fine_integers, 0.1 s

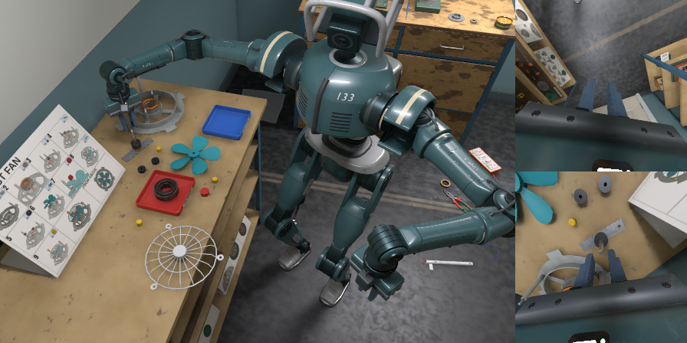R 425 -565 121, 0 0 -100, 98 -21 0, 24. L 429 366 149, 0 0 -100, 20 98 0, 20. Base. Camera 911 471 1065, -49 -45 -75, -66 75 -2
42503,-56514,12120,24395,19732,40,2389,42900,36575,14896,-3154,-31234,32,2000,0,0,0

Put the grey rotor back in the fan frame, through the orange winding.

42639,-56452,11120,24537,19672,-33,1689,42897,36572,14903,-3155,-31235,34,2000,-20,-17,-1
